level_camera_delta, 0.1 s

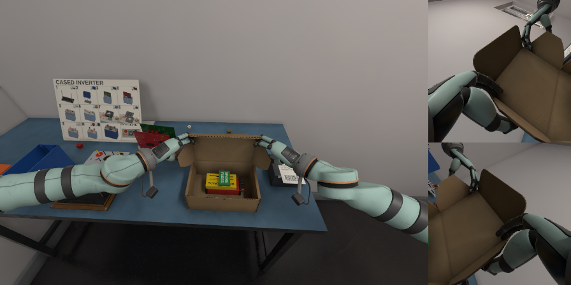R 147 374 364, -36 67 65, -57 -71 41, 49, tips 12 9 105, 18 69 105, 3 72 105. L -91 374 378, 42 67 61, -60 71 -36, 51, tips 12 -7 104, 18 -70 105, 3 -72 106. Base. Camera 569, -1 67 74, 100 1 0

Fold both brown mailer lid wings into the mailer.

R492499498504507513485t502510499i500494500m501496500 L508499496502493487498t503499500i500500500m499503500 B500500500
